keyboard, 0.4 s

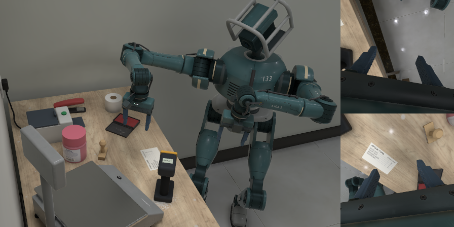R -43 957 1257, -3 100 -3, -97 -2 26, 77. L 315 952 1196, -7 99 8, 99 7 -11, 80. Camera 1890, 5 58 81, 100 -9 0

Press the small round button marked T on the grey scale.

R> a6 s75 k4 e8 j4 x58 L> a22 f14 s16 i9 q11 j9 x4
